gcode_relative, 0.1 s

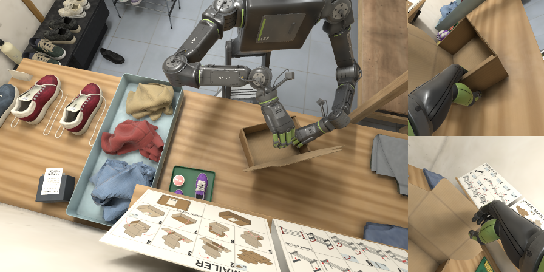R 555 -63 335, 38 13 -92, 83 39 40, 22, tips 15 28 125, 21 65 125, 4 66 125, -12 65 121, -27 67 109. L 452 125 16, 0 0 -100, -22 98 0, 4, tips 15 -38 123, 20 -56 124, 4 -58 124, -12 -59 121, -28 -60 109. Base. Camera 803 -332 1078, -34 1 -94, 6 100 -1

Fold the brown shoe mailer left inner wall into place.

T1 G91 G1 X14.1 Y5.0 Z1.2 A1.3 B-1.4 C-3.1 S22.1
T2 G91 G1 X0.2 Y0.5 Z-0.2 A0.0 B0.0 C0.0 S0.0
